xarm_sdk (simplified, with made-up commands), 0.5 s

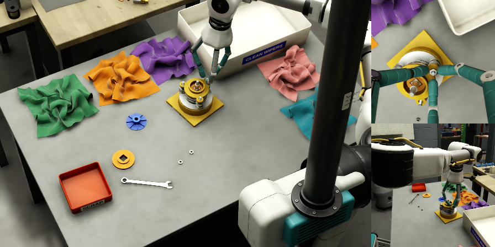R 654 -148 97, -3 9 -100, -81 -58 -3, 15, tips 0 -14 200, 12 7 200, -12 7 200. Base. Camera -283 482 1468, 49 -30 -82, -45 -89 6
arm.set_servo_cartesian([653.9, -147.7, 96.6, -178.3, 5.3, -54.1])
arm.set_gripper_position(75)
arm.move_thumb(0.0, -14.2, 199.6)
arm.move_index(12.0, 7.4, 200.0)
arm.move_middle(-12.1, 7.0, 199.9)
base.move(0.0, 0.0, 0.0)

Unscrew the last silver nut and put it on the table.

arm.set_servo_cartesian([654.1, -147.9, 97.2, -184.5, 3.0, -126.5])
arm.set_gripper_position(74)
arm.move_thumb(0.0, -13.9, 199.7)
arm.move_index(12.3, 7.0, 199.5)
arm.move_middle(-12.1, 6.8, 199.3)
base.move(0.0, 0.1, 0.0)
